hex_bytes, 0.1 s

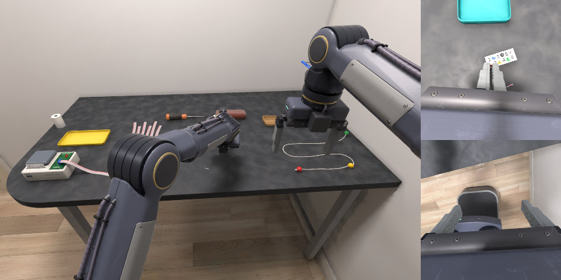R 215 317 373, 0 100 0, 100 0 -6, 110. L 48 527 628, 1 82 57, 100 2 -5, 4. Camera 558, 0 62 79, 100 0 0

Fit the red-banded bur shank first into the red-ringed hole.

8008008008008008000007F77FF80D800800800FEF
